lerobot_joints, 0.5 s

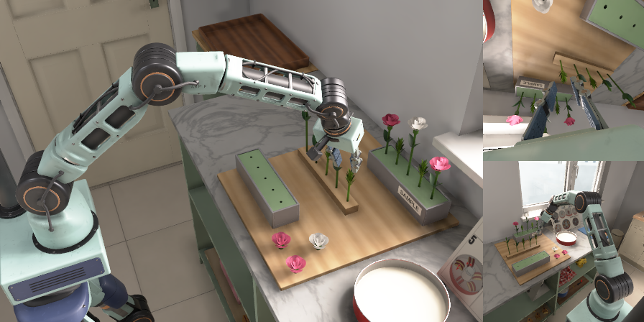R joints 17 44 4 69 21 53 -61, 716 -88 201, 34 25 -91, -58 81 0, 36. Torso joints 399. Base. Camera 157 -936 1042, 25 73 -64, 93 -36 -6
{"j1.pos": 16.9, "j2.pos": 44.1, "j3.pos": 3.6, "j4.pos": 68.9, "j5.pos": 20.9, "j6.pos": 52.6, "j7.pos": -60.9, "grip.pos": 26, "t1.pos": 399.2, "forward.pos": 0.0, "left.pos": 0.0, "turn_left.pos": 0.0}

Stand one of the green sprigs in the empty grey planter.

{"j1.pos": 15.8, "j2.pos": 47.7, "j3.pos": 3.8, "j4.pos": 67.0, "j5.pos": 20.8, "j6.pos": 50.4, "j7.pos": -60.4, "grip.pos": 26, "t1.pos": 399.2, "forward.pos": -0.1, "left.pos": 0.0, "turn_left.pos": 0.0}
